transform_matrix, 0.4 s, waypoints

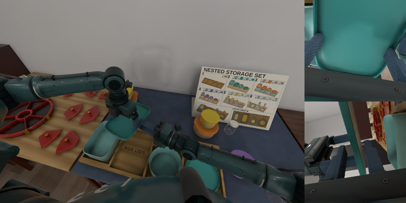R 402 142 165, 26 97 2, 0 2 -100, 31. L 394 218 176, 0 1 -100, -26 -96 -1, 107. Base. Head 15 43. Camera 109 21 594, 71 19 -68, 25 -97 0
right matrix: 0.966 0.003 0.258 0.402 -0.258 0.016 0.966 0.142 -0.001 -1.000 0.016 0.165; gripper: 0.031
left matrix: 0.964 -0.264 -0.001 0.394 -0.264 -0.964 0.008 0.218 -0.003 -0.007 -1.000 0.176; gripper: 0.107
base: 0.000 0.000 0.000
head: 0.258 0.752

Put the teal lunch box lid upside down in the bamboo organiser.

right matrix: 0.967 0.003 0.257 0.384 -0.257 0.018 0.966 0.078 -0.002 -1.000 0.018 0.164
left matrix: 0.971 -0.239 0.001 0.389 -0.239 -0.971 -0.001 0.214 0.002 0.001 -1.000 0.167; gripper: 0.110
